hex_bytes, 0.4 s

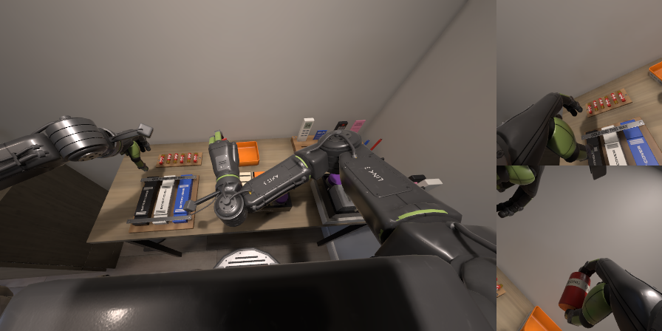R -82 412 339, -2 64 77, -26 -75 61, 61, tips 15 9 124, 24 85 125, 6 85 125, -10 43 56, -22 42 51. L -326 418 314, 0 100 1, 32 1 -95, 63, tips 15 -8 124, 24 -86 126, 7 -86 125, -10 -40 66, -22 -39 60. Base. Head -3 56. Camera 621, 0 83 56, 100 0 0

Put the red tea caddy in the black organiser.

74080561A5E56D96ED84680080080080080080080080080080080080080080080080080080080080080057A800800800800800800800800800800800800800800800800800800800800
